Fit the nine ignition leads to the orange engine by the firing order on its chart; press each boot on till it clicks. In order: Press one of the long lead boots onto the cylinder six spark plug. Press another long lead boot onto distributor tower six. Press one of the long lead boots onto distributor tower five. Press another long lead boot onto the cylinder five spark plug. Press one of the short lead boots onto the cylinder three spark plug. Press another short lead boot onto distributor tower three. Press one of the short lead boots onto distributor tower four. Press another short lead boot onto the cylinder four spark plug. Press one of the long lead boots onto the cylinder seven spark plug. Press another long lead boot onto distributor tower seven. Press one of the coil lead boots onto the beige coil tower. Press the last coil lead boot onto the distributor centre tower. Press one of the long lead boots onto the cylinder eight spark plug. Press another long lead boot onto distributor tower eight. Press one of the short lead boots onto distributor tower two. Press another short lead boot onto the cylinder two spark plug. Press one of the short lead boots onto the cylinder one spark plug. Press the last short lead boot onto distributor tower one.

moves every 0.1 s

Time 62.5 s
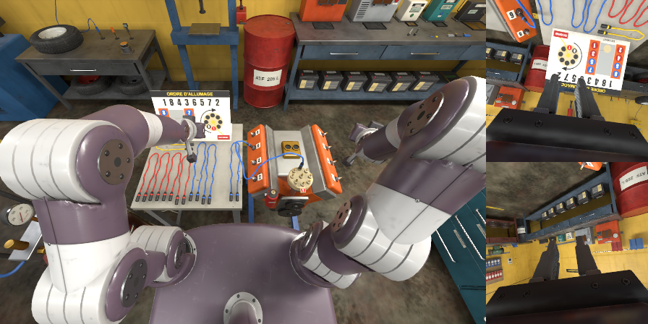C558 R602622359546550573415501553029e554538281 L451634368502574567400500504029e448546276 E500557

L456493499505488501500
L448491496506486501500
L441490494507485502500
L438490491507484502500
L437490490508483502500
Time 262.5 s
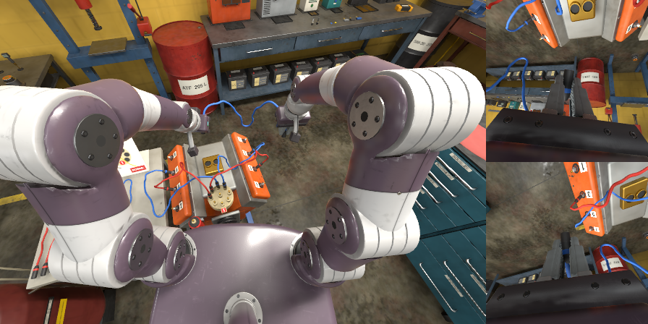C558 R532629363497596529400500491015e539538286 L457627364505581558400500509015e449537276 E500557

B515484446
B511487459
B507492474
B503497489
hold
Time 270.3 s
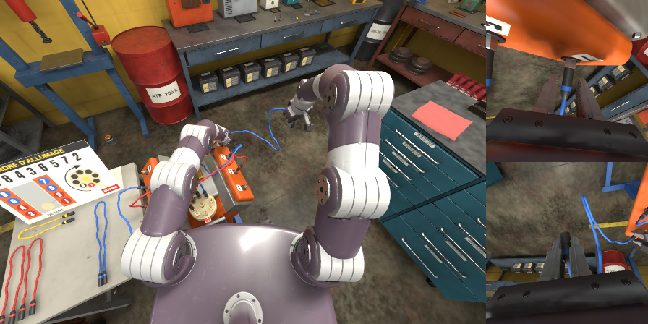C558 R547648393501594535411516458015e544556314 L467709417502586551431465563032e459612337 E500557

L499491493
L499484489
L500478487
L502474486
L503467486500499500500
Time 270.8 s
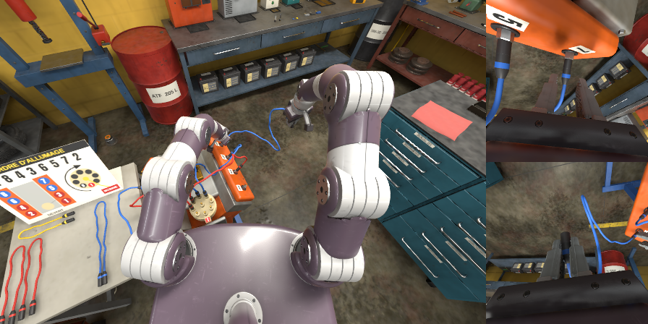C558 R547648393501594535411516458015e544556314 L467699412502586552431464562032e459601335 E500557

L503461488500498499500
L502456492500497497500
L500454496501496496500
L500453498501495496500
L500452498501494496500
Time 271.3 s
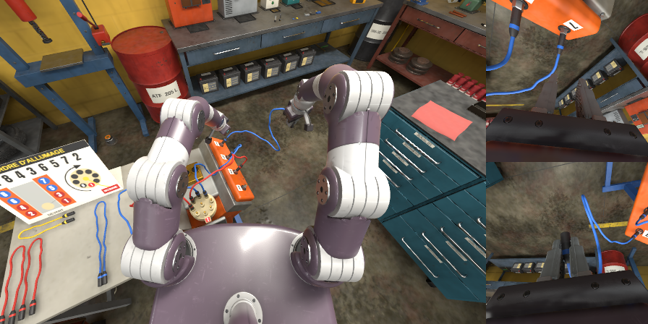C558 R547648393501594535411516458015e544556314 L468676410504584554425467557032e458582329 E500557

L500451498501494496500
L499451499501495496500
L497452498501495496500
R496499496501500500500 L494453496501494496500
R486499486502499501500 L489454492501492496500
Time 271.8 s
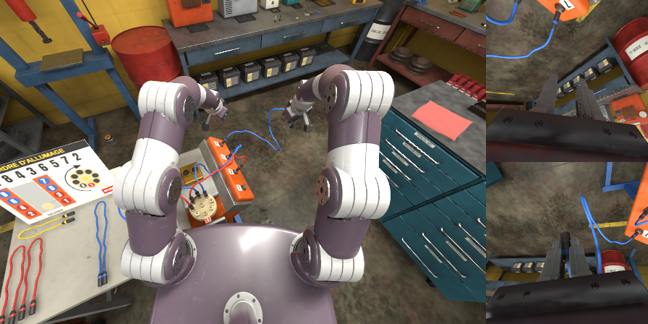C558 R545648392501594535411517458015e543555314 L466651409504583556417471547032e456565320 E500557

R475500475504498501500 L482457488501491496500
R466500466505497502500 L475463483502491496500
R460500461506495503500 L469469479502489495500
R458500459506494504500 L464477476502488495500
R458501460505494504500 L461484475501487496500
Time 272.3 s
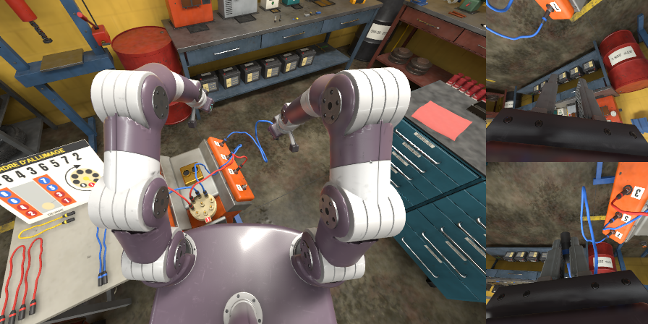C558 R529648376495590544413518454015e537547302 L454636401500580560408477532032e450552308 E500557

R457502460505493504500 L460488475501487496500
R457502460505492505500 L460491475501486496500
R456501459505491505500 L459492474502486496500
R454501458504490506500 L458492473502485497500
R451501457503488508500 L458492472502485497500
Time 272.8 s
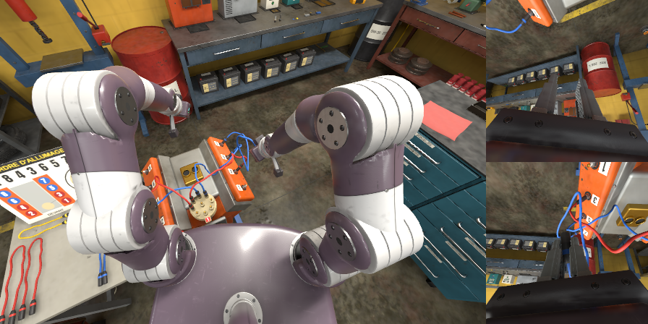C558 R505649353480584551420516442015e531543290 L431631386490578562401484504032e444545296 E500557

R451503456503486510500 L458492473502485496500
R453506456502485511500 L458492473502484496500
R455511457501484511500 L458492474503484497500
R457517459500484511500 L459492473503484497500
R460523460499484510500 L459491473503484497500
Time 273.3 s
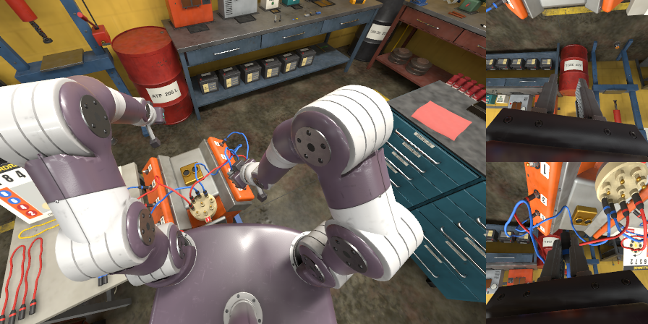C558 R482655332453576544435505424015e524545287 L410627373478576561403491476032e440541286 E500557

R461527462499484508500 L458491473503484497500
R462531467499485506500 L459491474503484497500
R464536478499487504500 L460492475503484497500
R467538490500490502500 L463493476503485497500
R474533500500494501500 L471493480502488498500
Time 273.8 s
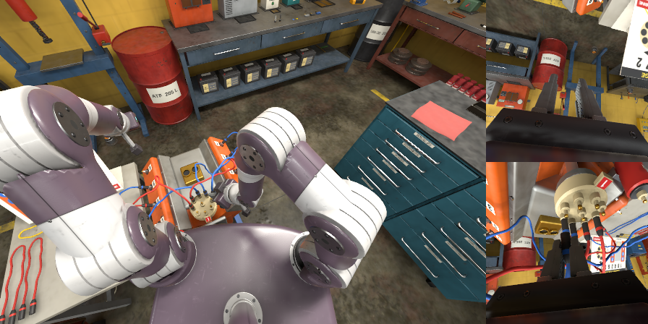C558 R463673320439573532453499412015e506561295 L391624361466574558413499451032e438540279 E500557

R484524504500497500500 L479494486501492499500
R493512503 L489496492
hold
hold
hold
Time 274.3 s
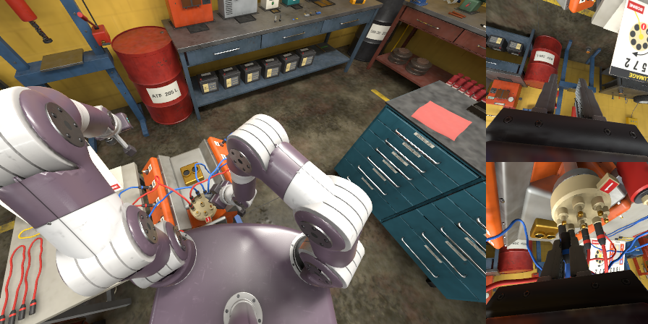C558 R459678322439573531455499411015e501567298 L387623358464574557415500447032e437539277 E500557

hold
R501505499
R501509498500500499500
R501510498
R501508499
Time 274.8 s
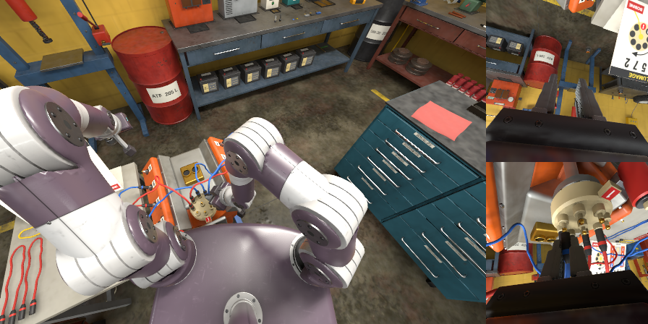C558 R459682321439574530455500411015e500570299 L387623358464574557415500447032e437539277 E500557

R501507499
R501506499
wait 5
R502500499
hold
hold
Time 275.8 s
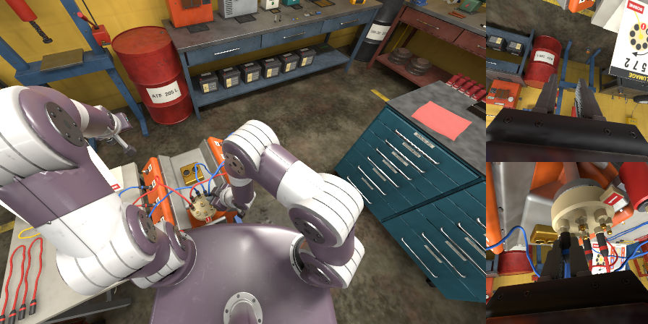C558 R459684321439573531455499411015e499573300 L387623358464574557415500447032e437539277 E500557

R502504499
R502509499
R502512499
R503514498
hold
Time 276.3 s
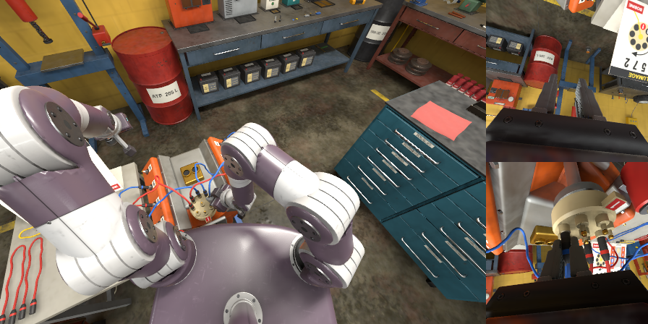C558 R459686322438572532455500411015e497576302 L387623358464574557415500447032e437539278 E500557

hold
R502504499
R502499499
R503498498
hold
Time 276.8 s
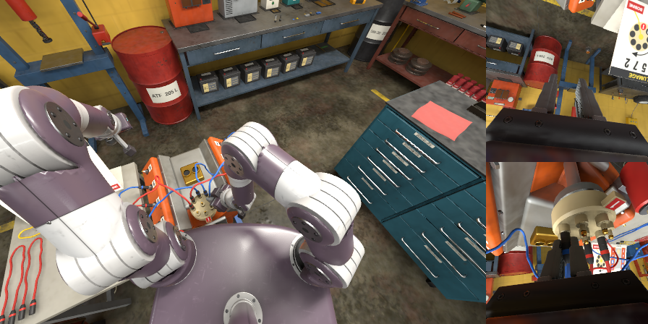C558 R459686321439573530455499411015e498574300 L387623358464574557415500447032e438539277 E500557

R503498498
hold
R503498498500500500512 L502499498
hold
hold
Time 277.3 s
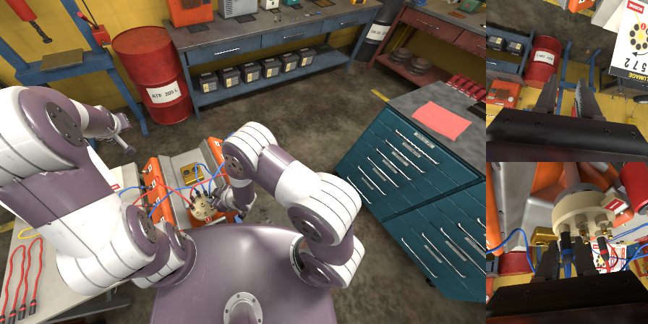C558 R460686321439573531455499411027e498574301 L387623358464574557415500447032e438539277 E500557

hold
R501498499
R506492497
R513485494
R519477490
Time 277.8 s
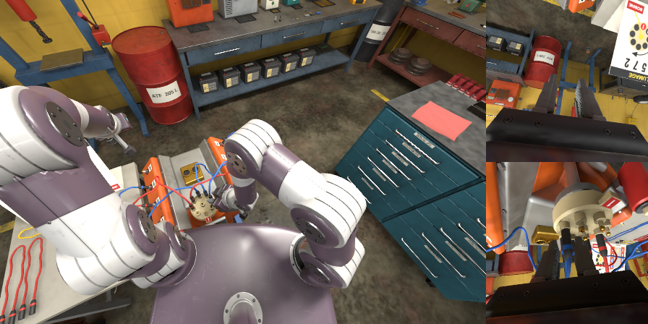C558 R462682320439573531454499411027e501571300 L387623358464574557415500447032e438539277 E500557

R522471488
R524467488
R527464490500501500503
R532462497502506500500
R536460506503511501500e541466471
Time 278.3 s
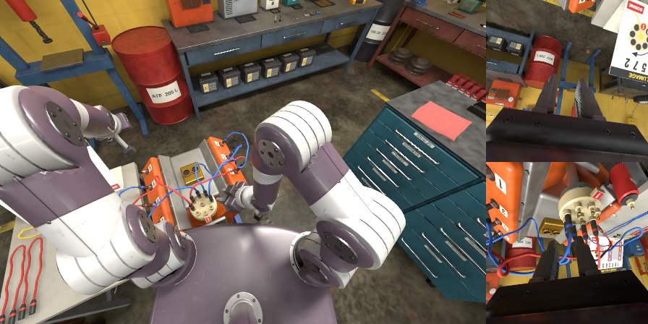C558 R474667315440573532453500412030e515554291 L387623358464574557415500447032e437539278 E500557

R539461513505514502500e543470467
R541462517506517502500e541475464
R542465520507518502500
R541470522507519502500
R540475526507519502500
